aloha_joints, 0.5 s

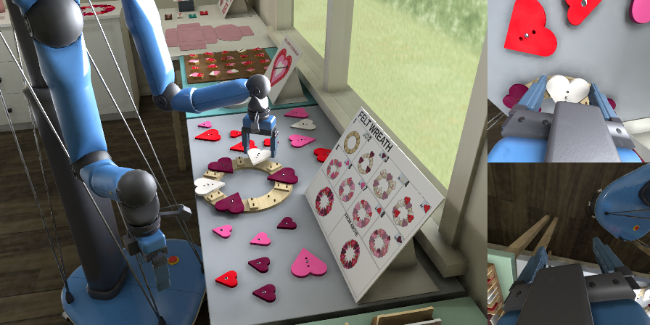R joints 43 -7 120 0 -114 92, 301 -419 67, 0 0 -100, -72 70 0, 90. L joints -8 3 106 0 -108 89, 443 166 42, 0 0 -100, 99 -16 0, 82. Torso joints 648. Base. Camera 670 -1087 795, -19 83 -53, 98 19 -4
[-0.137, 0.044, 1.846, -0.001, -1.888, 1.551, 0.87, 0.743, -0.115, 2.098, -0.001, -1.985, 1.600, 0.96, 0.648, 0.000, 0.000, 0.000]

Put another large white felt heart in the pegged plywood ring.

[-0.134, 0.043, 1.816, 0.000, -1.856, 1.538, 0.87, 0.743, -0.115, 2.097, -0.001, -1.985, 1.600, 0.96, 0.648, 0.000, 0.000, 0.000]
